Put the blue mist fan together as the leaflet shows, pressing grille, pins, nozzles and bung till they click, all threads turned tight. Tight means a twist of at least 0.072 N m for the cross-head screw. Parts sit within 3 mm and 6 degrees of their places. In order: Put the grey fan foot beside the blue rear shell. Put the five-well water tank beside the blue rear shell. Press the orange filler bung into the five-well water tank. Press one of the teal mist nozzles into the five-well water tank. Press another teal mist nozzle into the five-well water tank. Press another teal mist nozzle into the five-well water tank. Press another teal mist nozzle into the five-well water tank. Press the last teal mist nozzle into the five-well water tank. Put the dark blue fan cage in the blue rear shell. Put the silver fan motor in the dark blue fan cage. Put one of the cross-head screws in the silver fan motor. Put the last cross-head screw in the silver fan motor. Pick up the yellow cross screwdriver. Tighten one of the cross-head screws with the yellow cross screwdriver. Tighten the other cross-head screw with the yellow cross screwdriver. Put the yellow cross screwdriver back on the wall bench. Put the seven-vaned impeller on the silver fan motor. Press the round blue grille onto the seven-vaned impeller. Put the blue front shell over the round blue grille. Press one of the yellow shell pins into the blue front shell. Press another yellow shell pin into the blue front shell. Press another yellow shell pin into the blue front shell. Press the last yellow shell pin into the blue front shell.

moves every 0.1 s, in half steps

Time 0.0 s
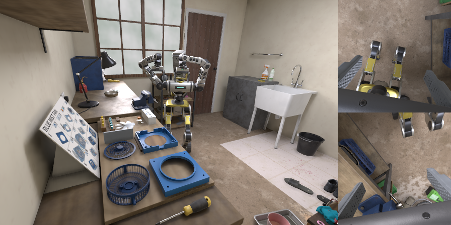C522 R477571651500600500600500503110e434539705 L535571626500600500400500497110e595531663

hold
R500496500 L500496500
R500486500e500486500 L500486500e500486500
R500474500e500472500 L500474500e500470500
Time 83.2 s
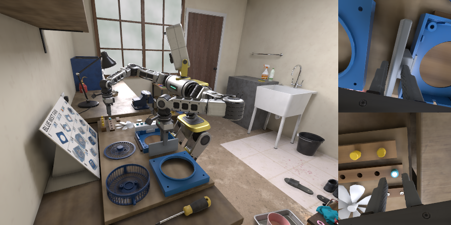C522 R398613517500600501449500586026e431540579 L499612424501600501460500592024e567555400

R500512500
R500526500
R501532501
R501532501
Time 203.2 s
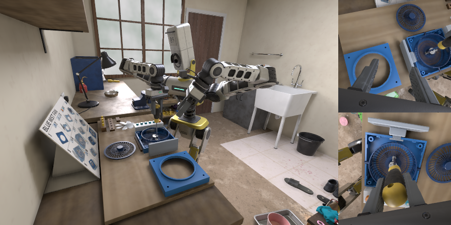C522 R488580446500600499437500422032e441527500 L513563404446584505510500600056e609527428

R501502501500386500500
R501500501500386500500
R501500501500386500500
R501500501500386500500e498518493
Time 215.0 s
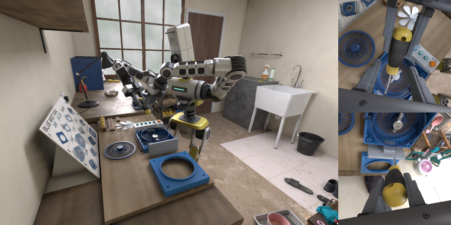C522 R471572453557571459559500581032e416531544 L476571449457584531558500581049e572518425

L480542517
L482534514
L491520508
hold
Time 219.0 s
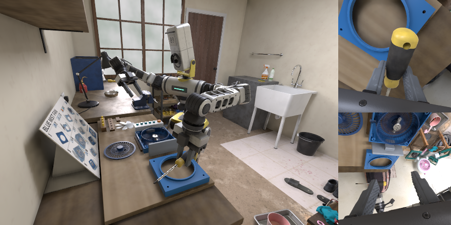C522 R461560460557571459559500581058e416531553 L518594363485599502566511425031e577543413

L542522404476552503500
L533532420479544503500
L522546445485530502500
L512562468492518501500
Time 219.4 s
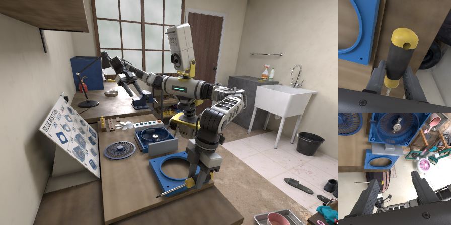C522 R461560460557571459559500581058e416531553 L525603348484598494542502409031e573549412

L505576486
L498584496497502500500
L500586500
L500576500
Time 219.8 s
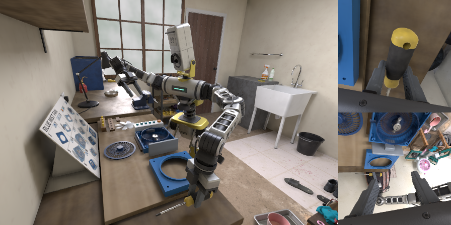C522 R461560460557571459559500581058e416531553 L525621347484598493540500409031e573557411

L500556500
L497538500
L500524500
L500516500
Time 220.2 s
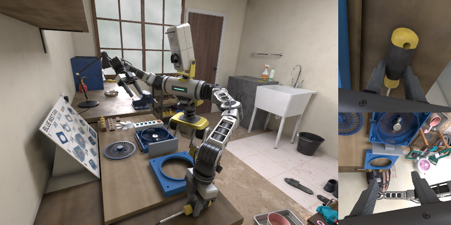C522 R461560460557571459559500581058e416531553 L525629347484598493540500409031e571562411

hold
hold
hold
L500498500500500500518
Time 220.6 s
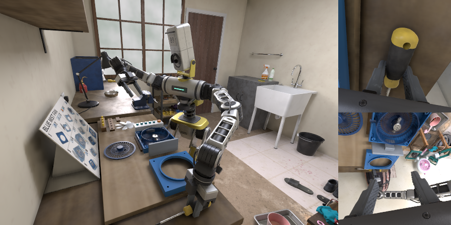C522 R461560460557571459558499581058e416531553 L525630347484598493540500409032e571563411

hold
hold
hold
L501494501
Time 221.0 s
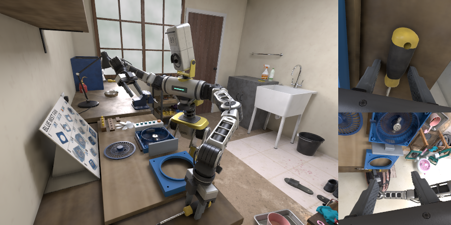C522 R461560460557571459558499581058e416531553 L525629347484598493540500409049e571563411

L503482503
Re500500500 L506466502e514474499
L509452502
L507452504
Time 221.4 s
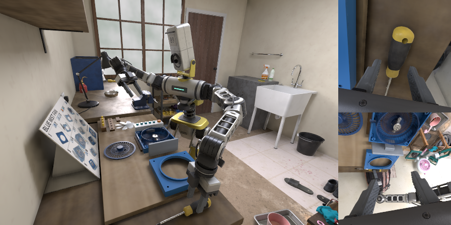C522 R461560460557571459558500581058e416531553 L526621347483598493540500409049e574558411

L507464504
L503478503
L501490501
hold
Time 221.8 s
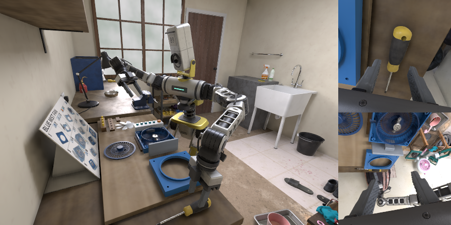C522 R461560460557571459558499581058e416531553 L527617348484598493540500409049e576555411

hold
hold
R491516513502496507497
R479534527507494514493
R466554545511490523500
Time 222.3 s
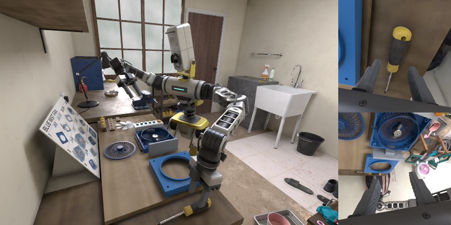C522 R459563463555574462557501582051e416532554 L527617348484598493540500409049e576555411

R455572559517488532495e502502525
R449582570519486536500
R445584571521486537496
R443584573521484537500
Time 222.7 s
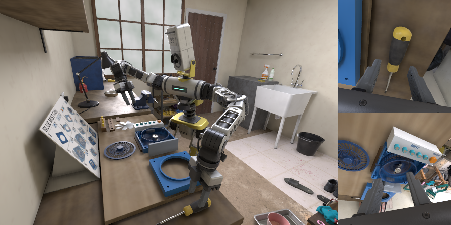C522 R449578475540588475549503587042e415534561 L527617348484598493540500409049e576555411

R443582573519484538495
R443582573519486538500
R445580569521486537497
R453580560517488532500e493540517
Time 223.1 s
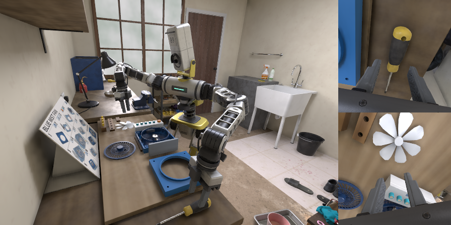C522 R437596491515599492538502592034e415539566 L527617348483598493540500409049e576555411

R463576545513490525500e491546513
R479564527507494514500
R493546507
R500524500
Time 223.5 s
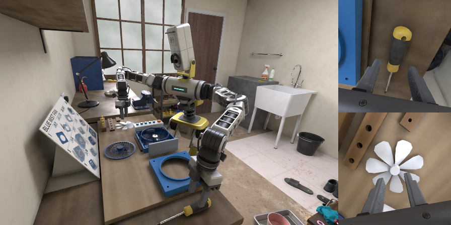C522 R430612499500600500532500595034e413546568 L527617348484598493540500409049e576555411

hold
hold
hold
hold
R500514500
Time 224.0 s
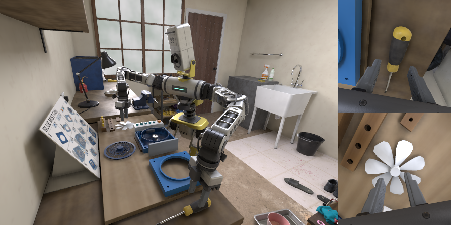C522 R430613499500600500532500595034e413546568 L527617348484598493540500409049e576555411

R500528500e497516495
R501536501e496520496
R500538503
R500532503
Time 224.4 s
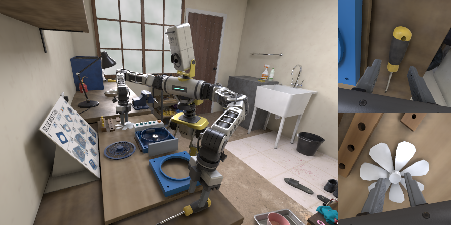C522 R430621499500600500532500595034e413549567 L527617348484598493540500409049e576555411

R500524500
R500512500
R500504500
hold
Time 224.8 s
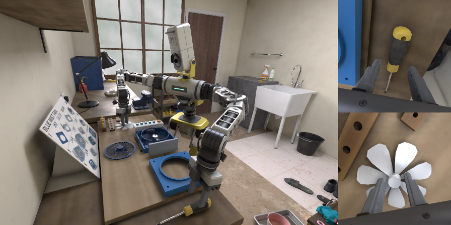C522 R430623499500600500532500595034e412550567 L527617348484598493540500409049e576555411

R500500500501500501481
hold
R500500500500500500500
hold
hold
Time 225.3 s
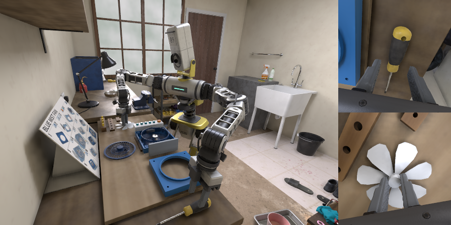C522 R430623499500600500532500595021e412550567 L527617348484598493540500409049e576555411

hold
R500482500500500500490
R500462500
R501440499
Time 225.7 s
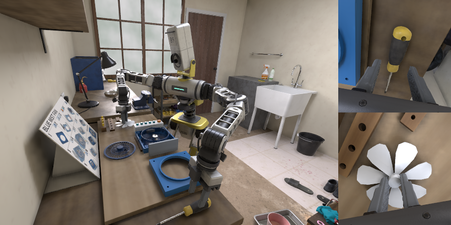C522 R430619499500600500532500595021e413550567 L527617348484598493540500409049e576555411

R504424496
R513428488500496500500
R527442479500490500500
R544462462500484500500e500460446
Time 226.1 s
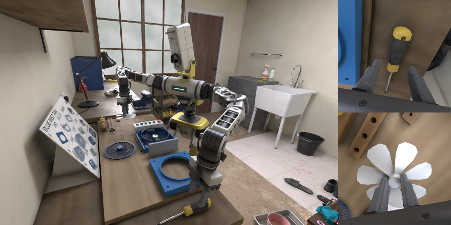C522 R435604496500600500527500596021e413545566 L527617348484598493540500409049e576555411

R561478447500478500500
R573490436501474499500
R578496433501472499500
R578498433499472499500
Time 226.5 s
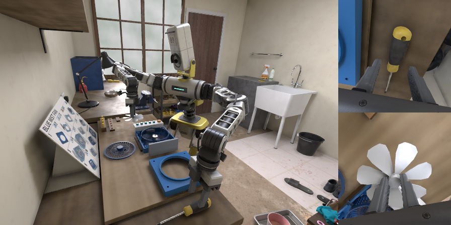C522 R451601482500600501508499600021e414536546 L527617348484598493540500409049e576555411

R580496434499472499500e525474399
R578496433499472499500e535478397
R579496431499472499500e539484401
R578496433499472499500
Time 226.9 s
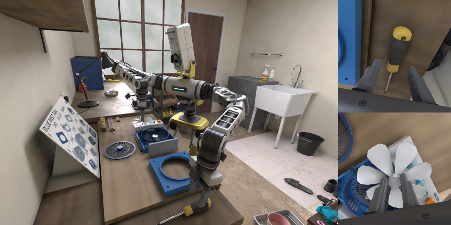C522 R466601469500600501489499599021e421532524 L527617348484598493540500409049e576555411

R578496433500472500500
R575496436500472500500
R567500442499476499500
R547510459497482500500
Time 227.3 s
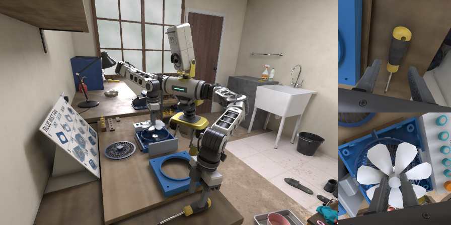C522 R482600456500600501469499595021e432532506 L527617348484598493540500409049e576555411

R526522477497490500500
R509530490499496499500
R503532497
R500522500
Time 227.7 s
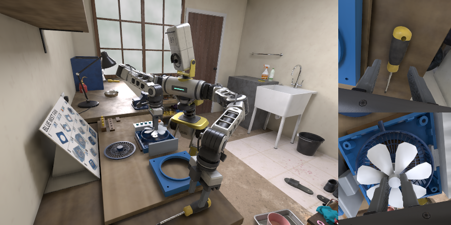C522 R486607453500600500465500594021e435535501 L527617348484598493540500409049e576555411

hold
hold
hold
R499502501
R500506500
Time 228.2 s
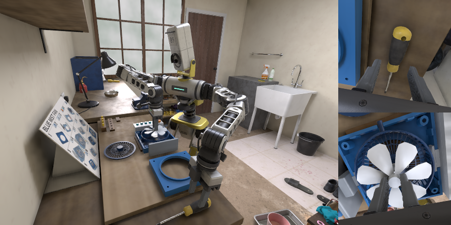C522 R486607453500600500465500594021e434536501 L527617348484598493540500409049e576555411

R500510500
R499512499
R500512500
R500512500
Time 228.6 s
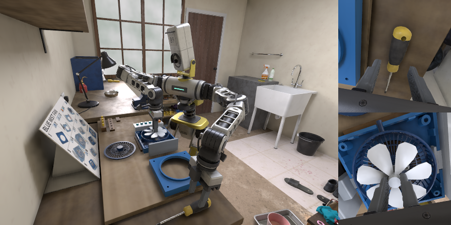C522 R486610453500600500465500594021e434537500 L527617348484598493540500409049e576555411

R500512500
R500512500
R500510500
R499510501
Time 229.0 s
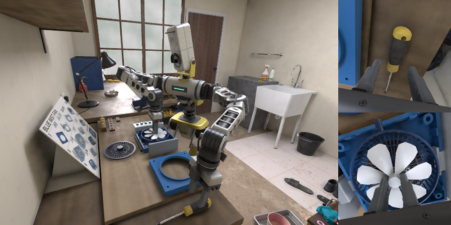C522 R486612453500600500465500594021e434538500 L527617348484598493540500409049e576555411

R497512500
R499512499
R500512500501500501500
R500510500
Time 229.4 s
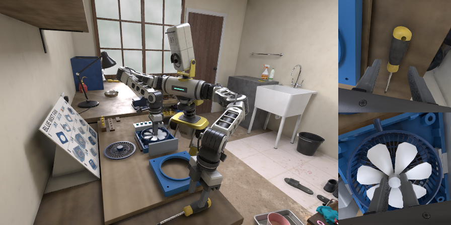C522 R485615453500600501465499594021e435539499 L527617348484598493540500409049e576555411

R500508500
hold
hold
R500500500500500500513
hold
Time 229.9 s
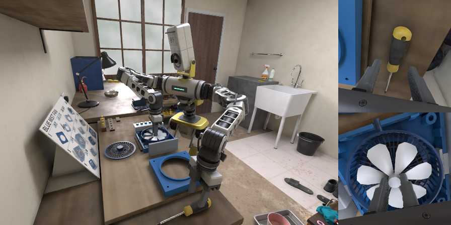C522 R485615453500600501465499594021e435540499 L527617348484598493540500409049e576555411

hold
hold
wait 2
R500482500
R499464499
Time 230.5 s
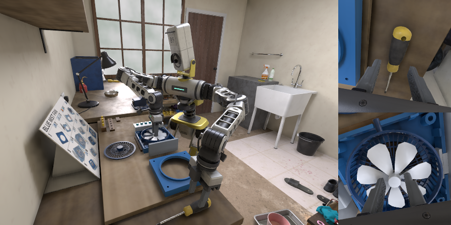C522 R485614453500600501465499594034e435539499 L527617348484598493540500409049e576555411

R493456496
R482460490500502500503
R462476477
R440494463500502500503
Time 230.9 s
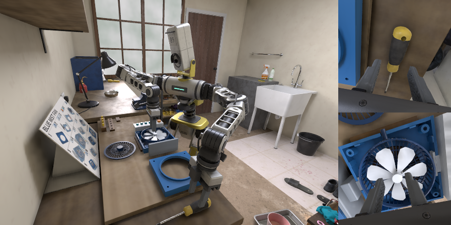C522 R481606450500600500466500594037e433536502 L527617348483598493540500409049e576555411

R421506454500504500500
R412508449500504500500
R408510448500504500500
R408510448499506501505
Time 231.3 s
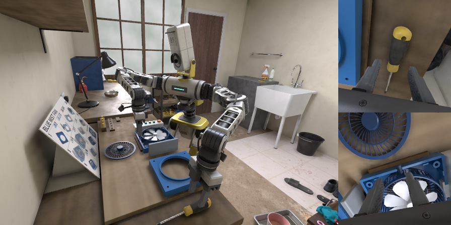C522 R463608439500600501468499595040e431541502 L527617348484598493540500409049e576555411

R410510447
R416510450499504501500
R434512460
R456516472500502500500
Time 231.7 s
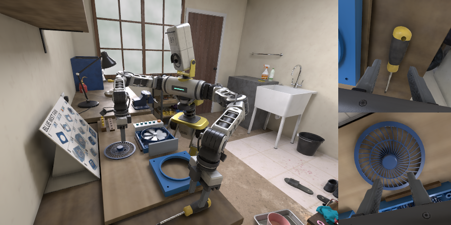C522 R445610429500600500471500596045e433546499 L527617348484598493540500409049e576555411

R478524486
R494528495
R499518499
R501506499
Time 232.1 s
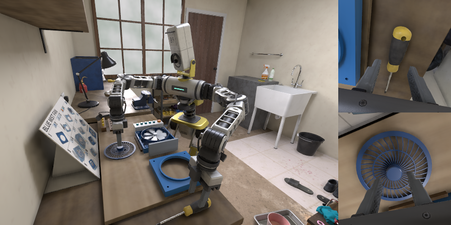C522 R442615427500600501472499596045e433550497 L527617348484598493540500409049e576555411

hold
hold
R500512500
R500524500
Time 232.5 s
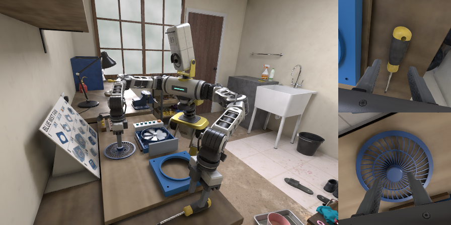C522 R442617427500600501472500596045e433550497 L527617348484598493540500409049e576555411

R500530500
R499528499
R499524499
R500520500
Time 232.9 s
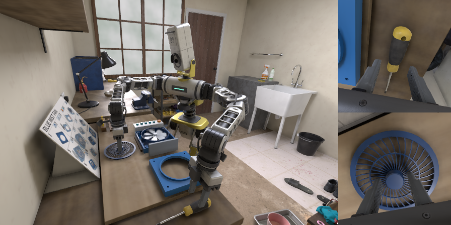C522 R442622426500600501472499596045e434553497 L527617348484598493540500409049e576555411

R500512500
hold
hold
R501500501500500500471
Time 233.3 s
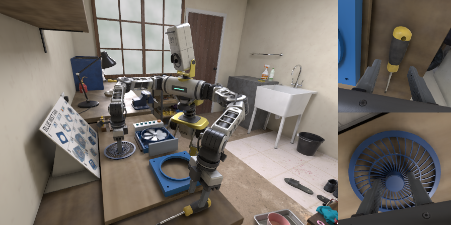C522 R442623426500600501472499596045e434554496 L527617348484598493540500409049e576555411

hold
hold
hold
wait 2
R499482499
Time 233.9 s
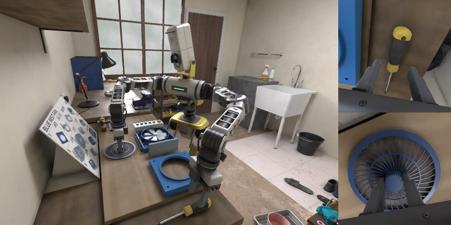C522 R442623427500600501472499596030e434554497 L527617348484598493540500409049e576555411

R499460499
R500434500
R503418503e502454510
R512424508e502452513
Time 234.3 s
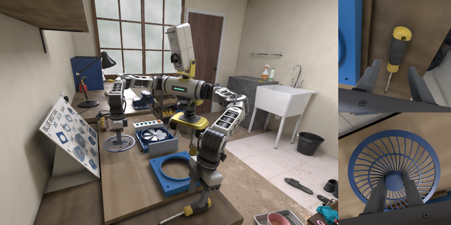C522 R442610427500600500472500596030e434547498 L527617348484598493540500409049e576555411

R526442515500500500500
R550466528
R572482542
R587490550
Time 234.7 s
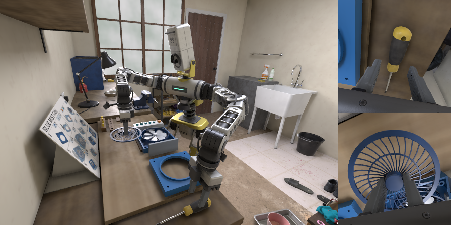C522 R452602433500600500472500596030e432540502 L527617348484598493540500409049e576555411

R590494553
R591496554
R591494554
R590494553
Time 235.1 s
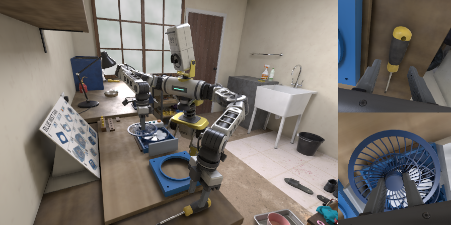C522 R470601443499600500472500596030e432535504 L527617348484598493540500409049e576555411

R581496548
R557508535
R534522519
R515532508
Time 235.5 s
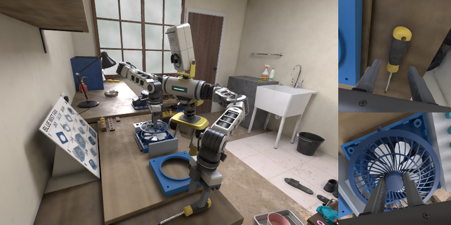C522 R485602452500600500472500596030e435533502 L527617348484598493540500409049e576555411

R504534501
R500522500
hold
hold
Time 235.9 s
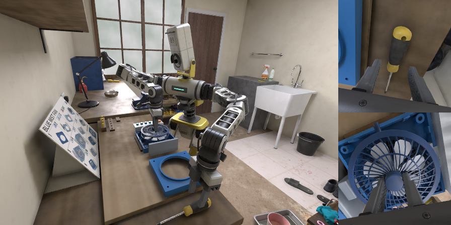C522 R486607453500600500472500596030e435535501 L527617348484598493540500409049e576555411

hold
R500508500
R500516500501500501500
R500520500500500503500
R500518500
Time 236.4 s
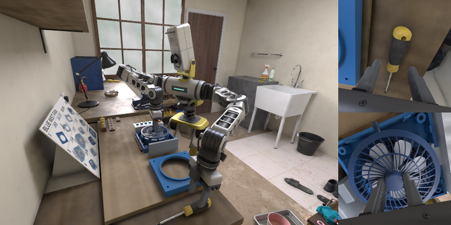C522 R486610453499600501472499596030e435536500 L527617348484598493540500409049e576555411

R500516500
R500512500
hold
R500502500
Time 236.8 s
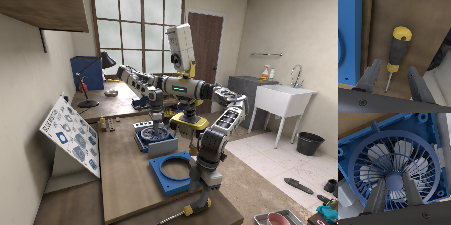C522 R486612453499600500472500596030e435537500 L527617348484598493540500409049e576555411

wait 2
R500508500
R500514500
R500520500
R500526500
R500532500
